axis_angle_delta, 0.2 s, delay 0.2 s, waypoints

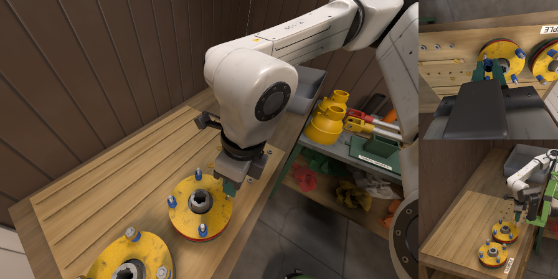R 560 -40 993, 0 1 -100, -11 99 1, 20. Base. Camera 493 130 1303, 44 -56 -70, -79 -62 0

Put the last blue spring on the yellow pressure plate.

position: 0.2 -1.1 -0.2; rotation: -0.93 -0.31 0.20 0.3; gripper: 0.0
base: 0.0 0.0 0.0
